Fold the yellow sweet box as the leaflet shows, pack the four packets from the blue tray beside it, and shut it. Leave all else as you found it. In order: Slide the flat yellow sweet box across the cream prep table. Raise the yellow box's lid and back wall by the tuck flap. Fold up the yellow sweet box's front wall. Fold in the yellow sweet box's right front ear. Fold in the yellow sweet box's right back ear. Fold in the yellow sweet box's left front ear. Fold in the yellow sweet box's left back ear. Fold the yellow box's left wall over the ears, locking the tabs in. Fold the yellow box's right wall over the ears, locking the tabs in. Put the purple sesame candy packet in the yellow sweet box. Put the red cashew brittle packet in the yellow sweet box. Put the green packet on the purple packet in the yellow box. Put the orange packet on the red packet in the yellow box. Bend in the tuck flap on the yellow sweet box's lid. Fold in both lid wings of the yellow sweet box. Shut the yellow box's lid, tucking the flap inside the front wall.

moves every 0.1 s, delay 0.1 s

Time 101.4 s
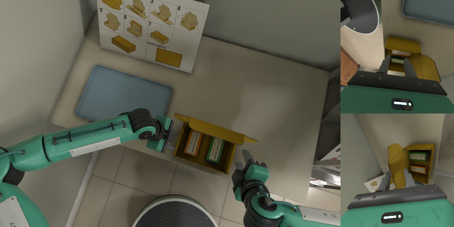C577 R563690256498584555469552420038e654645193 L505714273544589486531500595040e395646245

R520523533471492527500 L506462541501500502500
R516525541476493524500 L517481542500500502500
R514520534484496517503 L516496531
R507511517492498509500 L509502515
R501502503497499503500
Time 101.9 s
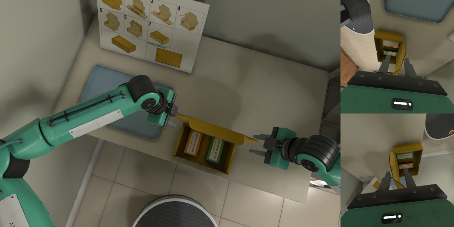C577 R572701271459590514469500405041e655656191 L509702292541590486531501595040e406644253

hold
hold
hold
hold
hold
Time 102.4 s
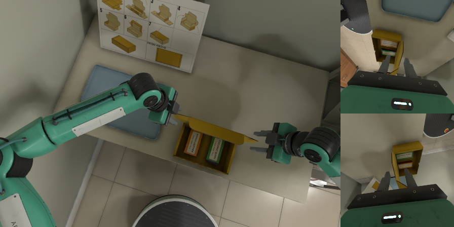C577 R572701271458590513469499405041e655656191 L509702292541590486531500595040e406644253

hold
hold
hold
R501503500501500500500 L501503500
R501509502501501499495 L503508501500501499496
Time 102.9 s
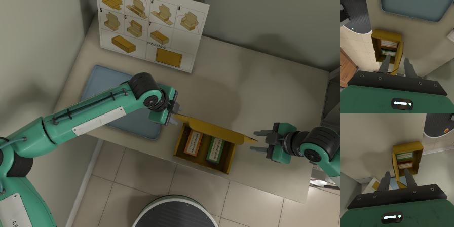C577 R572701271458590513469499405041e655656191 L509702292541590487531500595040e406644253

R501515502501501499500 L505515503501501499500
R501519503501501499490 L505519504502501499494
R501516502 L505515503
R501510501501501500470 L503510501500501500470
R500504500
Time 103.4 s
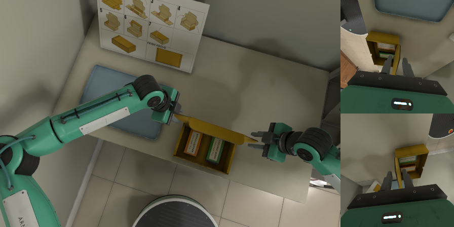C577 R572710273459590515468501405020e654660191 L511710294542590487532499595020e409648254

hold
L501499499501500500500
R500500499 L501499499
hold
R500500499501501500500 L501499498500499500500
R499500497501506500500 L500499496500493500500e499497500
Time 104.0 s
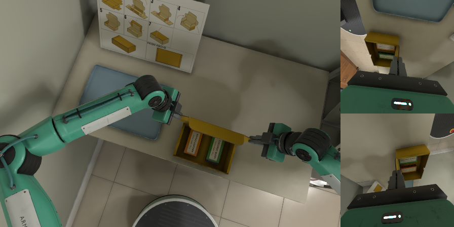C577 R573710273459590516467501406002e654660191 L511711294542590487533499595002e408648254

R498500495501514500500e504497497 L500499494501486499500e492495495
R496500492501525500500 L499500491501476499500e488495493
R494500491501533500500 L500500489501468499500
R492501490502536501500 L501500487501464498500
R491501491501537501500 L502500487500462498500
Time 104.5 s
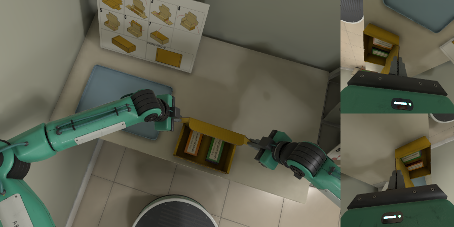C577 R571710270467589531437503423002e657659188 L511711291545589504498497600002e402646251

R490501492501538501500 L503500487500462498500
R489501493502538501500 L505501488500463498500
R489502494503537501500 L506501489501463497500
R488502496503537502500 L507501489501463496500
R488502497504536503500e469514526 L509501490501464495500e527510514
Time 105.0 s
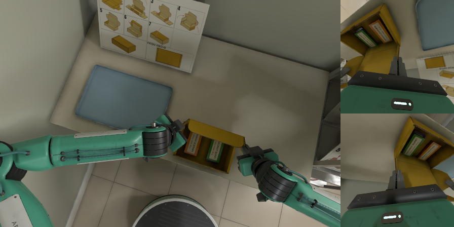C577 R566711267495586550401504484002e651663195 L513711285535587536433496574002e403647251

R488503498505534502500e469513524 L510502491502466495500e531511517
R490504496510527501500e474515517 L507504490507473493500e524517512
R492507492515518499500e482517509 L502506488512482492500e513521504
R494511487519509495500e488517503 L498510486517492491500e503524499
R495515483522503492500e491518500 L495513484522498491500
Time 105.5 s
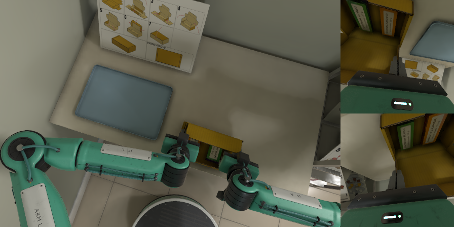C577 R560713264525574562408498540002e636673205 L516714279518574564403502525002e415657257

R496518483525500490500e489519500 L494517483526500491500
R496520485526500490500e486521501 L495519485527499491500
R497517488522501492500e486520501 L497516488521499492500
R499512492515501495500e489513501 L498511492514500495500
R500506495 L499505495507501498500
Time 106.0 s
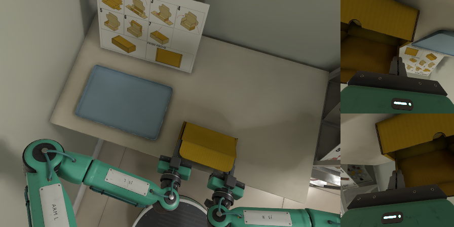C577 R557721257533536587408494538002e629682206 L513722272527536589404506526002e416675252

R500502496502501499514
R497498490
R494493481498500499507
R494483466490495494500e502492503
R497473456481489488506e509478505
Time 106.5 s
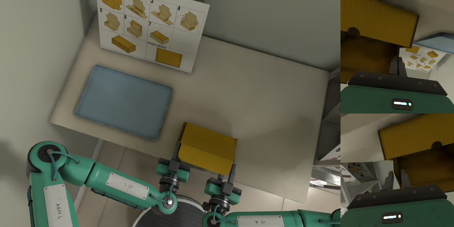C577 R555720251534534588407496537021e628682206 L513723272528532591404506527002e416675252

R505467461472483483500e519460504
R509466473466478480505
R500469494464473481500
R486474513464471484504
R476479525463470487500
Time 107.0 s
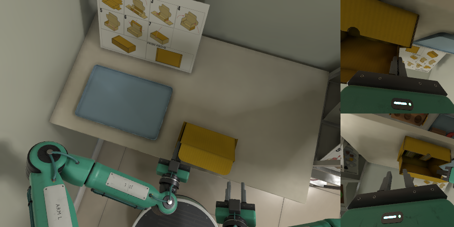C577 R556704238519571568408537488037e637657208 L513723272527532591404506527002e416675252

R469484531463469489503
R464493533467465491500
R462504532472462495497
R468514526477464498500
R478519518481469499496
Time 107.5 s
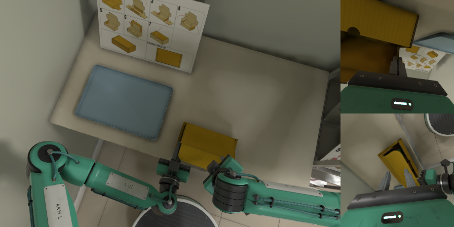C577 R538701256506598521447521418036e623647219 L513723272528532591404506527002e416675252

R489516509489481500500
R497511502
R501506498
hold
hold
